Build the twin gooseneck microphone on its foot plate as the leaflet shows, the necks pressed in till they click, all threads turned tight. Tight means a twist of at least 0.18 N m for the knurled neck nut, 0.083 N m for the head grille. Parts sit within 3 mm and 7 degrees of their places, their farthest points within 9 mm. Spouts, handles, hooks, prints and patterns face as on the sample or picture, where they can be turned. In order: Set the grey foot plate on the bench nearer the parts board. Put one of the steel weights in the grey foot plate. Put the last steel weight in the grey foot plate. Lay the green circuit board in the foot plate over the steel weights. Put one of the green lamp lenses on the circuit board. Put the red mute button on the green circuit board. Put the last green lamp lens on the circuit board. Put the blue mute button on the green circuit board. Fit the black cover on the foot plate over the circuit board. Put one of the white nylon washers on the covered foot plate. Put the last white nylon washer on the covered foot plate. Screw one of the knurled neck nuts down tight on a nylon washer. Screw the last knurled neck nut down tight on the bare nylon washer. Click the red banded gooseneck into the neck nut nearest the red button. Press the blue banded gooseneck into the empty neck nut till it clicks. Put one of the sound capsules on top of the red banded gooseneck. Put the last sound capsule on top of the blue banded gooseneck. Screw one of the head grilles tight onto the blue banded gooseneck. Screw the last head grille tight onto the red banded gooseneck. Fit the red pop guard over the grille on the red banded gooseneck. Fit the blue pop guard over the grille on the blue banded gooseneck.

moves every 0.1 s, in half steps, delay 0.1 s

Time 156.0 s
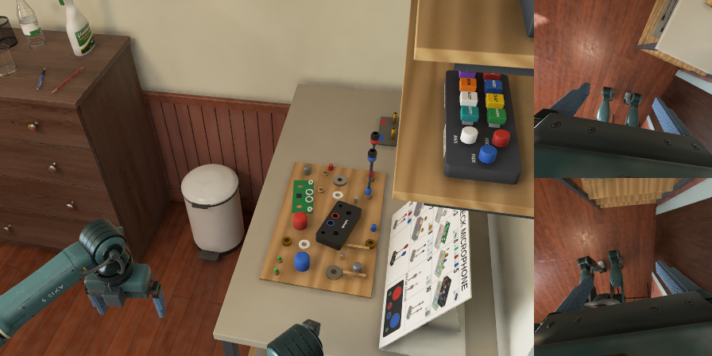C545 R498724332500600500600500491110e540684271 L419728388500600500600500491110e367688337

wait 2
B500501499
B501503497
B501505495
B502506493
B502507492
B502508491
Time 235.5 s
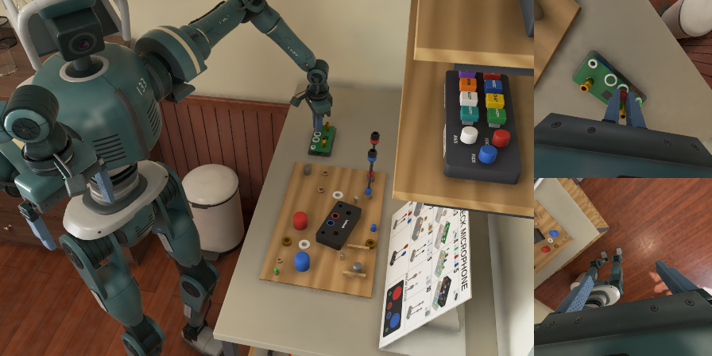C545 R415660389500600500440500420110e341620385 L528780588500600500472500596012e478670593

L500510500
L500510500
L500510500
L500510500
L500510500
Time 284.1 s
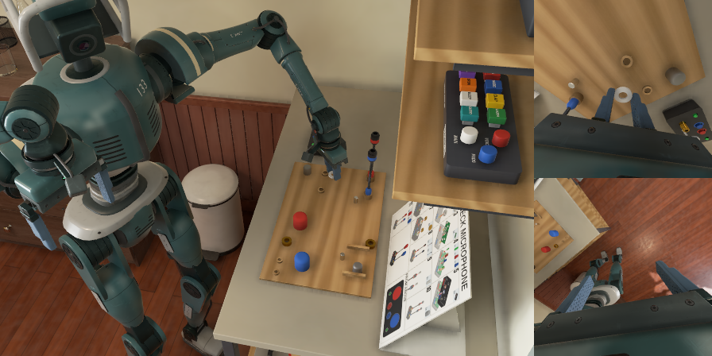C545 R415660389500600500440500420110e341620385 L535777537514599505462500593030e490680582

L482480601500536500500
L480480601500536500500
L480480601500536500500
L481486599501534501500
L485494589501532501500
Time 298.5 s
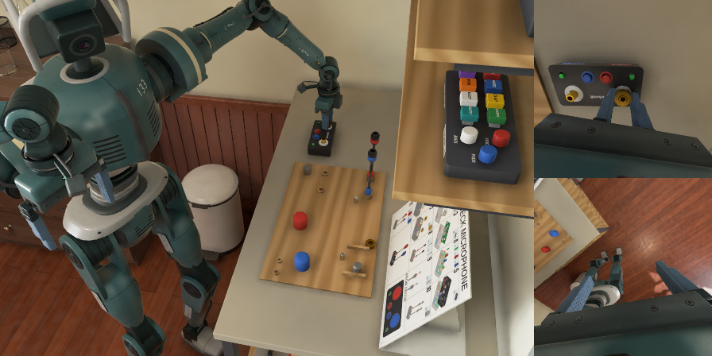C545 R415660389500600500440500420110e341620385 L537781593501600500561500579027e483674589

L497504500500616503500
L497504500501616501500
L499504499501618501500
L499504499501618501500
L499506499500616503500
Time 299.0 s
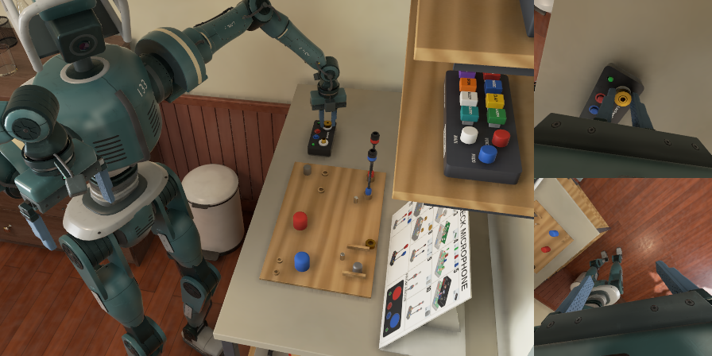C545 R415660389500600500440500420110e341620385 L537781593500600500599500487027e483674589

L499506499500616503500
L499506499501616501500
L499506499501614501500
L499504499500600503500
L497504500500580503510
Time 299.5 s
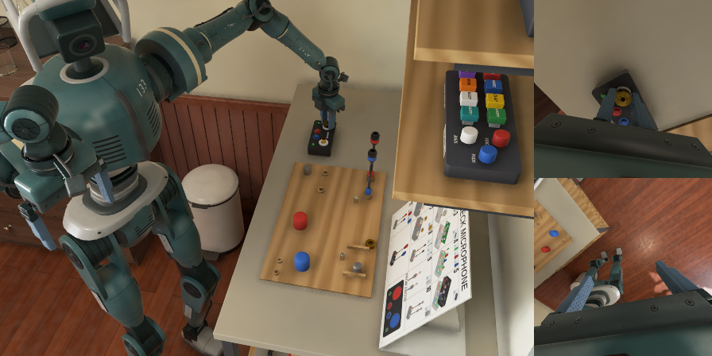C545 R415660389500600500440500420110e341620385 L537781593500600500542500409027e483674589

L497502500500546503500
L500498500500518500500
hold
L500498500500494500500
L500498500500466500500
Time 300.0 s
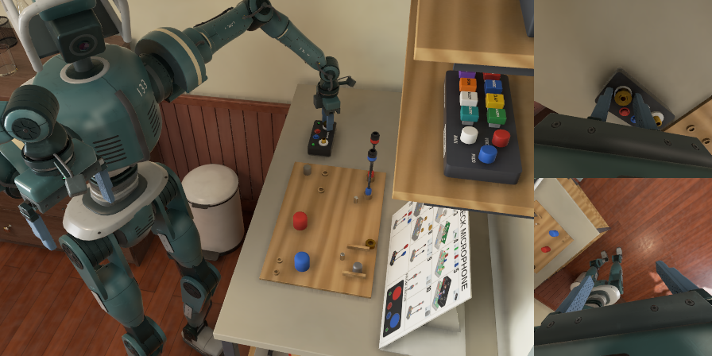C545 R415660389500600500440500420110e341620385 L537781593500600500524500403037e483674589

L500496500500436500500
L501496501500406500500
L499498501500388500500
L499500501500378500500
L500500500500376500500
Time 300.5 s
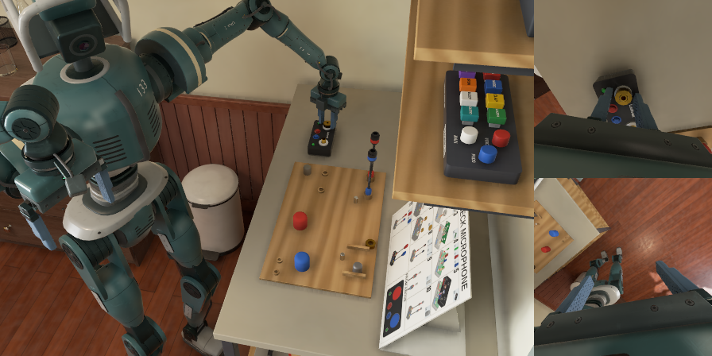C545 R415660389500600500440500420110e341620385 L537780593500600500588500453037e483673589

L500500500500378500500
L499500499501378499500
L499500499501376499500
L500500500500376500500
L500500500500378500500
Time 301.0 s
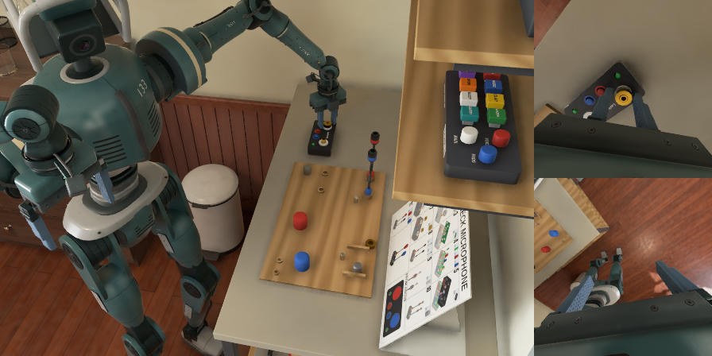C545 R415660389500600500440500420110e341620385 L537780593500600500581500559037e483673589

L499500499500378500500
L499498499501376499500
Re500500500 L500498500501376499500e493502504
L501500499499378499500
L503500497499370499500
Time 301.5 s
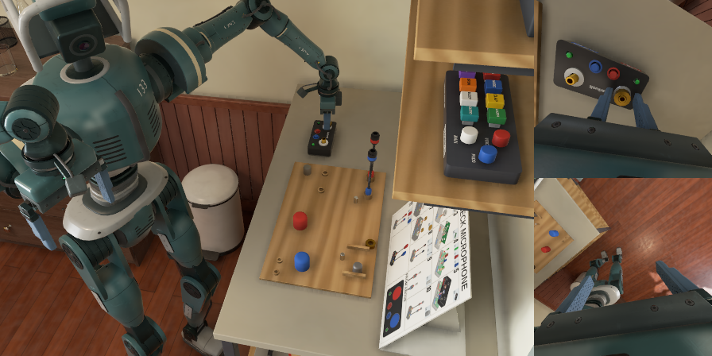C545 R415660389500600500440500420110e341620385 L537780593500600500485500599037e483673589

L499500499500372500500
L500500500500376500500
L500500500500376500500
L501500499500378500500
L500500500500378500500
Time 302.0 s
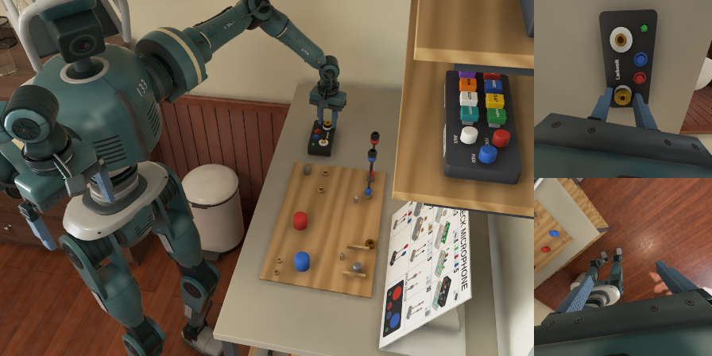C545 R415660389500600500440500420110e341620385 L537780593500600500404500527037e483673589

L503500500500376500500
L501500501500376500500
L500500500500380500500
L500498500500394500500
L500498500500416500477
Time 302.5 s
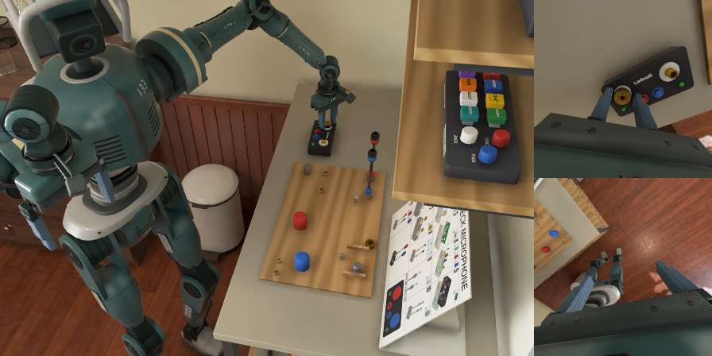C545 R415660389500600500440500420110e341620385 L537780593500600500430500428037e483673589

L501500501500452500500
L500500500500482500500
hold
hold
hold
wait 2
